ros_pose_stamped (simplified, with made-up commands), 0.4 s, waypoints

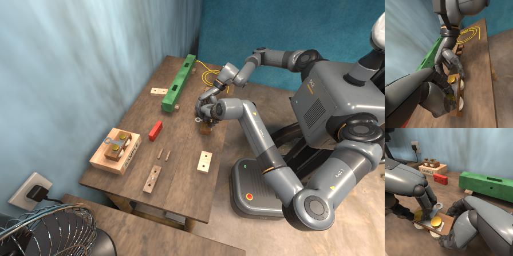R 529 -56 29, -13 56 -82, 99 1 -15, 43, tips 17 17 124, 26 76 125, 6 76 124, -14 43 56. L 521 21 56, 1 0 -100, -49 87 0, 14, tips 18 -32 124, 25 -62 125, 6 -62 124, -14 -43 57. Base. Camera 608 555 674, -1 -62 -78, -100 -6 6
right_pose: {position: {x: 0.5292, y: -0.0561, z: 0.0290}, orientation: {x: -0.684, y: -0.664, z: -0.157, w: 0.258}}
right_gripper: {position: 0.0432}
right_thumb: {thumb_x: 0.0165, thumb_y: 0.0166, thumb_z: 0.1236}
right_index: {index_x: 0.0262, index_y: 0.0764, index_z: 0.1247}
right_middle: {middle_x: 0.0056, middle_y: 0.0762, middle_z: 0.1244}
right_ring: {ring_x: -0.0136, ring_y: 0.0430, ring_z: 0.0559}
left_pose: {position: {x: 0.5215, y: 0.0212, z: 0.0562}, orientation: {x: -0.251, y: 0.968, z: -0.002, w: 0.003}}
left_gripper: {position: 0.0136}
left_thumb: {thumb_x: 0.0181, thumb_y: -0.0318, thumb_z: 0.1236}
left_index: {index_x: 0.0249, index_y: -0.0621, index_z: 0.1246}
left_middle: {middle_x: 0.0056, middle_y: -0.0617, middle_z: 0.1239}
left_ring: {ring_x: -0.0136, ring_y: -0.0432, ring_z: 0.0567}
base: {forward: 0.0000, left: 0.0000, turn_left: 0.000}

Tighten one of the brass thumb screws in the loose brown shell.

right_pose: {position: {x: 0.5293, y: -0.0560, z: 0.0289}, orientation: {x: -0.683, y: -0.665, z: -0.156, w: 0.259}}
right_gripper: {position: 0.0455}
right_thumb: {thumb_x: 0.0166, thumb_y: 0.0154, thumb_z: 0.1236}
right_index: {index_x: 0.0262, index_y: 0.0774, index_z: 0.1247}
right_middle: {middle_x: 0.0056, middle_y: 0.0772, middle_z: 0.1244}
right_ring: {ring_x: -0.0135, ring_y: 0.0431, ring_z: 0.0558}
left_pose: {position: {x: 0.5213, y: 0.0209, z: 0.0559}, orientation: {x: -0.248, y: 0.969, z: -0.001, w: 0.003}}
left_gripper: {position: 0.0159}
left_thumb: {thumb_x: 0.0181, thumb_y: -0.0307, thumb_z: 0.1236}
left_index: {index_x: 0.0249, index_y: -0.0632, index_z: 0.1246}
left_middle: {middle_x: 0.0056, middle_y: -0.0627, middle_z: 0.1240}
left_ring: {ring_x: -0.0135, ring_y: -0.0433, ring_z: 0.0567}
base: {forward: 0.0001, left: 0.0000, turn_left: 0.000}
